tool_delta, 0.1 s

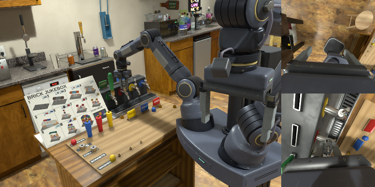R -155 527 1425, 0 100 0, 93 0 -37, 27. L 166 246 396, 0 100 0, -73 0 69, 110. Base. Camera 674, -3 38 93, 100 8 0

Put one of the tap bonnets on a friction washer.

R499501502500500481512 L500500500 B500500500
